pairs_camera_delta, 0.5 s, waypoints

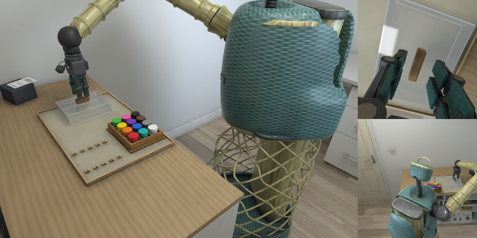R -427 -119 1150, -2 85 53, -65 -41 64, 43. Base. Camera 623, 2 -85 -53

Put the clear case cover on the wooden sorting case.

position x=+2 y=+23 z=+14 rotation rx=+0.0 ry=+0.7 rz=+0.5 grip=-13 | base forward=+0 left=+0 turn_left=+0.0
